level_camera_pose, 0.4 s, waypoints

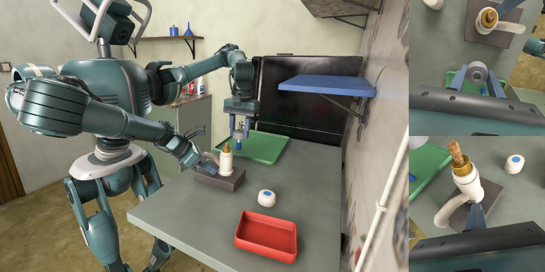R 29 359 617, 72 68 17, 23 -1 -97, 0. L 126 265 715, 0 100 -1, -84 1 54, 43. Base. Camera 1308, 0 36 93, 100 0 0
R507590404572568517523499403000 L531566429500600499416501554043 B500500500

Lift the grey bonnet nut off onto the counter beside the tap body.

R507594404569570516523500403000 L533590430501600500416501554033 B499500500
